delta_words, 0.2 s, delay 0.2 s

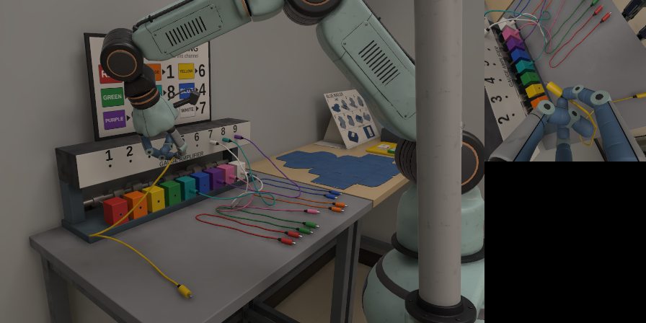R -150 213 805, 25 86 45, -16 50 -85, 14, tips 0 28 101, 8 -1 142, -9 0 142. Base. Camera 1295, 0 27 96, 100 -1 0

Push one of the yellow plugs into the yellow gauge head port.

R right 10 down 59 away 52 ccw 31 tipright 11 close 14t500500500i486499492m513500493
